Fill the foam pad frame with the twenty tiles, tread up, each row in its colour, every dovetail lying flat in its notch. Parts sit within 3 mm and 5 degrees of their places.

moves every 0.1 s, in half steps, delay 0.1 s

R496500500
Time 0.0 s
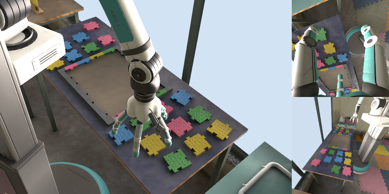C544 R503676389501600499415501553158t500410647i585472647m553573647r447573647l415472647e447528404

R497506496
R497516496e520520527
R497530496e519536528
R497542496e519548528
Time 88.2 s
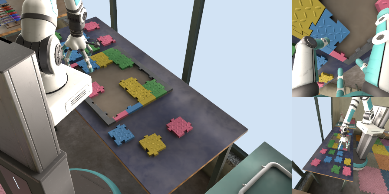C544 R420720533487599494412485456097t500443647i612463629m533546646r467546646l387463629e422568479

R499496497
hold
R499500497
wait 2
R495500504
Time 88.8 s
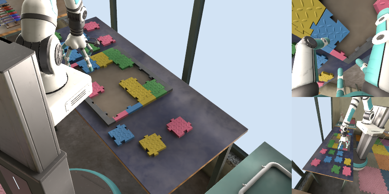C544 R420719533487599493412485456097t500443647i612463629m533546646r467546646l387463629e422567478

R490502515501496498500
R480508537505492496500
R467514560507486492500
R455518585509482489500
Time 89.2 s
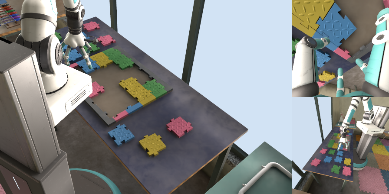C544 R418720540489599495413488452097t500443647i612463629m533546646r467546646l387463629e420569480

R450520596509480487500
R455516585507482488500
R467512564506486489500
R481506535
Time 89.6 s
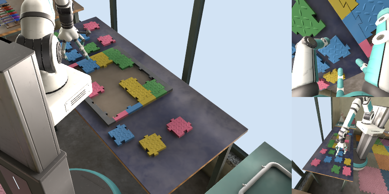C544 R408724559499600498420498440097t500443647i612463629m533546646r467546646l387463629e413579488

R491502513503498499500
R497502501
R499504497
hold
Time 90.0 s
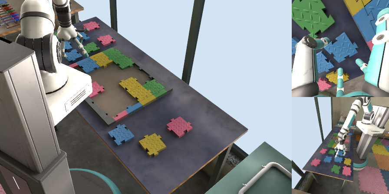C544 R407725563500600500422499438097t500443647i612463629m533546646r467546646l387463629e410582490

R499502497501500498500
hold
hold
hold
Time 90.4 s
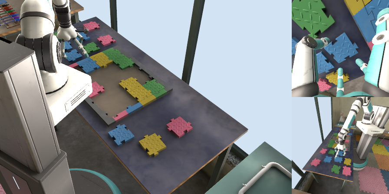C544 R407726563500600500422500438097t500443647i612463629m533546646r467546646l387463629e410582490

hold
hold
R503498495
hold
R500500496
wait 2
R499506497
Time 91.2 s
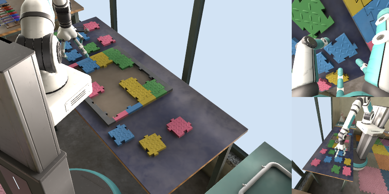C544 R407726562500600500422500438097t500443647i612463629m533546646r467546646l387463629e410582490

R499514497
R497522496
R498524495t500502500m499499500r501499500
R500520496t500505500m497496500r503496500
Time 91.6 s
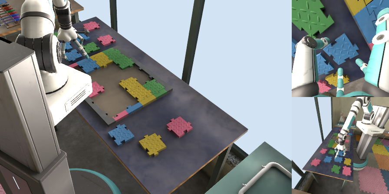C544 R407728562500600500422500438097t500443647i612463629m533546646r467546646l387463629e410584491

R501512498
R499506497t500505500m497496500r503496500
Rt500504500m497496500r503496500
Rt500502500i498501502m499499500r501498500l502501502
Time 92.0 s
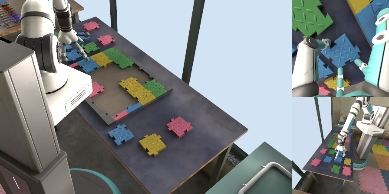C544 R407731562500600500422500438088t500448647i612463629m531542646r469542646l387463629e410586492

R500500496l504501504
Ri497501503l505501504
R500498496t500503500i497501503m499498500r501499500
R499490497i496501503
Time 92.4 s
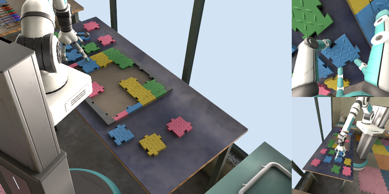C544 R407731562500600500422500438086t500449647i610464631m530541646r470541646l391465633e410586492

R499478497i496501503l502501502
R500464496500502500500r501498500
R504454493500508500500
R510456485500524500500t500503499i499501501m498498500
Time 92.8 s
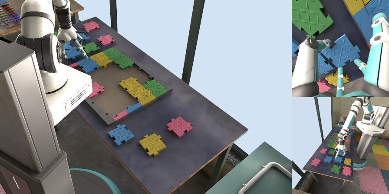C544 R407726562500600500421500439085t500450647i606465634m530541646r470541647l393465635e410583490

R519464474500542500500
R530478462500562500500
R539490455500578500500
R543498451500586500500
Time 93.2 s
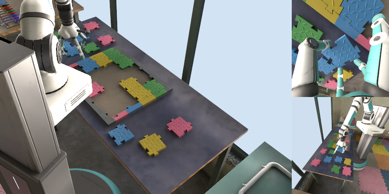C544 R412719556500600500404500471084t500451646i606466635m530541647r470541647l394466635e413575485

R544500449500590500500
R542500448498590499500
R542500448498590499500r502498500
R544500449499590497500
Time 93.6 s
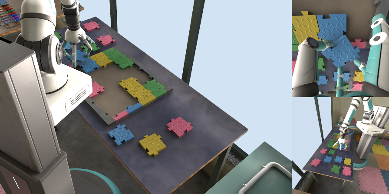C544 R422719546499600500407499537084t500451646i606466635m529541647r470541647l394466635e418570481

R544500449501592498500
R542498448500592500500
R543498446500590500500
R542500448498590499500
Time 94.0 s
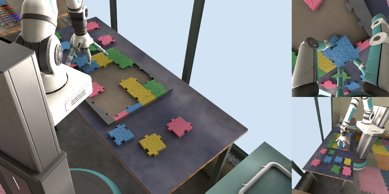C544 R431719535500600500451499587083t500451646i606466635m529541647r471540647l394466635e423566477

R542500448498590499500
R544500449500590500500t500502500m499497499l500500499
R545500447501590498500
R544498449499592497500l501500500
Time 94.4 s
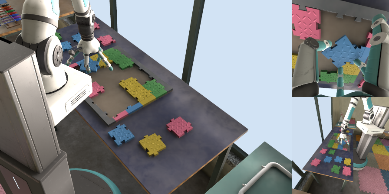C544 R441719524500600500516500599082t500451646i606466635m529540646r471540647l395466635e428563473

R542500448498592499500
R542500448500590500500
R543500446500590500500
R545500447500590500500
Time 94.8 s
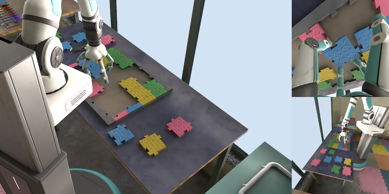C544 R450719514500600500575500566082t500451646i606466635m529539646r472540647l395466635e434560468

R544500449501590498500
R544500449501590498500
R542502448500590500500
R542506448500590500500
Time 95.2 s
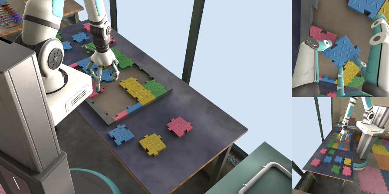C544 R460719503500600500600500504082t500451646i606466635m529539646r472540647l395466635e440559464

R544512449500590500500
R541516450498586499500
R537520454498576499500r500498499
R528520465500558500500
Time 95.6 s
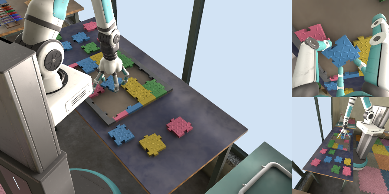C544 R468721494500600500586500448082t500451646i606466635m529539646r472540647l395466635e447559460

R520518477501540498500
R509514487501522498500
R502512492500508500500
R500508496
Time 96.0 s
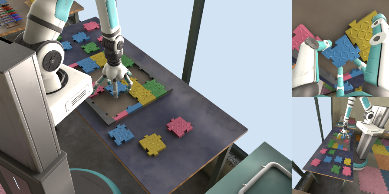C544 R472725489500600500564500423081t500451646i606466635m529539646r471539646l395466635e452561460

R501508498
R499506497
R499504497
hold
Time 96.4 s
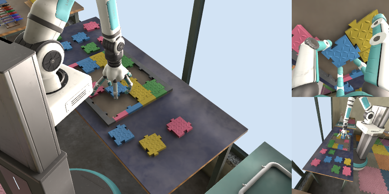C544 R472726489500600500564500423081t500451646i606466635m529539646r471539646l395466635e453563462

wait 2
R499502497502502501500
R498504499501502503500
R498508499
R501508498
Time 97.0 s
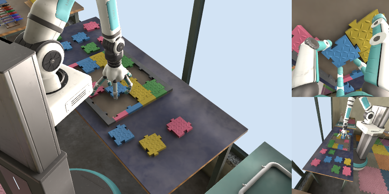C544 R472726489500600500563500423081t500451646i606466635m529539646r471539646l395466635e453563462

R499506497
R499504497
hold
hold
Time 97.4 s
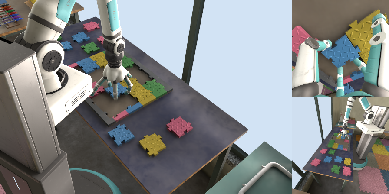C544 R472728489499600500563500423081t500451646i606466635m529539646r471539646l395466635e454564463

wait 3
Rt500503500m500499501r501500501l499500500
hold
R499502497
Rm499498500r501498500
hold
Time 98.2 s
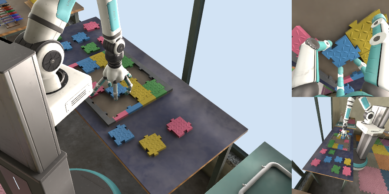C544 R472728489499600500563500423081t500452647i606466635m529540647r472540647l394465635e454564463

Rt500501500i501499499l499500499
Ri502499499r500499500l498499498
R500502496i503499498m499499500
R500506496t500501500l498499498
R497510496i501500499l498499498
R499512497
